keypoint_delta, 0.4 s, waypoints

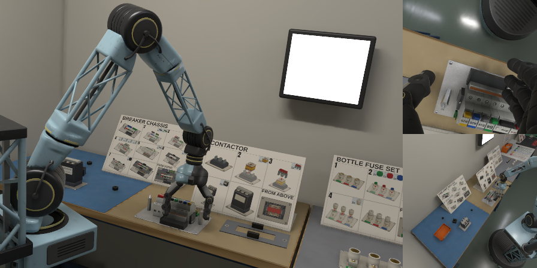R 11 599 1312, -4 99 -10, -99 -3 10, 119, tips 0 -72 176, 30 70 179, 0 70 178, -30 72 178. Base. Camera 680, 2 23 97, 99 -11 0

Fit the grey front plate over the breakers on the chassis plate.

R503443507504500499495499499t500499500i500501500m500501500r500498501 B500500500
